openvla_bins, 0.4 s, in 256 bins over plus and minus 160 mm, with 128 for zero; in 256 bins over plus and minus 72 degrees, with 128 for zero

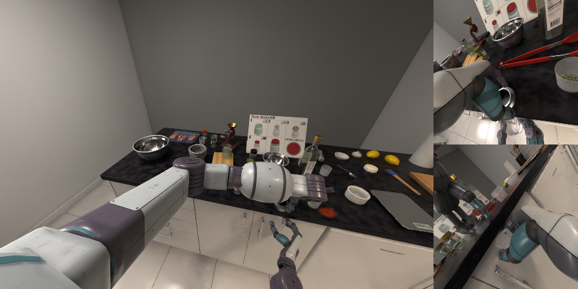R 312 393 723, -19 -32 93, 98 -10 17, 46, tips 21 24 153, 30 91 155, 6 91 155. L 334 289 730, 0 87 50, 24 49 -84, 61, tips 21 -15 153, 30 -96 155, 5 -98 155. Base. Camera 1555, 0 -86 -51

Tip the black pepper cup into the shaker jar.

129 126 131 127 128 128 91 128 128 128 128 128 128 128 128 128 128 128 128 128 128 128 99 127 128 128 128 128 128 128 128 128 128 128 128
